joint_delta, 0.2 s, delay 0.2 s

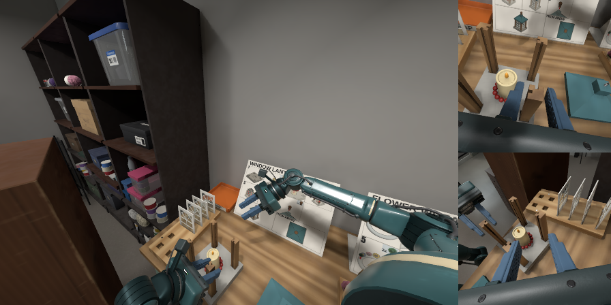R joints 29 70 -33 98 -60 60 -65, 472 -279 220, 28 77 -58, 94 -34 0, 42. L joints 34 20 -65 111 -142 49 2, 386 -118 144, 29 -78 -56, -94 -34 0, 34. Torso joints 464. Base. Head -26 23. Camera 112 -41 629, 83 -41 -39, -44 -90 0

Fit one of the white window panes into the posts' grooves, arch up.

R507493495498489493513500 L500506503511502506503509 B500500500
